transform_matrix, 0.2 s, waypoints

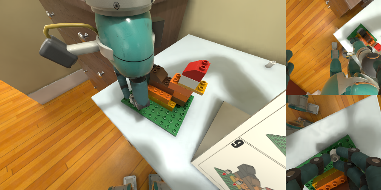R 302 7 55, 2 0 -100, 93 36 2, 4, tips 0 -12 145, 12 12 146, -12 6 146. L 349 132 388, 0 0 -100, 0 -100 0, 126, tips 0 75 145, 12 -74 147, -12 -74 147. Base. Head -4 54. Camera 180 -5 225, 59 -4 -81, -7 -100 0
right matrix: -0.361 0.933 0.018 0.302 0.933 0.361 0.005 0.007 -0.002 0.018 -1.000 0.055; gripper: 0.004; thumb: 0.000 -0.012 0.145; index: 0.012 0.012 0.146; middle: -0.012 0.006 0.146
left matrix: 1.000 0.000 0.000 0.349 0.000 -1.000 0.003 0.132 0.000 -0.003 -1.000 0.388; gripper: 0.126; thumb: 0.000 0.075 0.145; index: 0.012 -0.074 0.147; middle: -0.012 -0.074 0.147
base: 0.000 0.000 0.000
head: -0.065 0.944

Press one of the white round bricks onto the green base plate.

right matrix: -0.365 0.931 0.019 0.302 0.931 0.365 0.002 0.008 -0.005 0.018 -1.000 0.048; gripper: 0.000; thumb: 0.000 -0.006 0.143; index: 0.012 0.006 0.144; middle: -0.012 0.004 0.145
head: -0.067 0.943
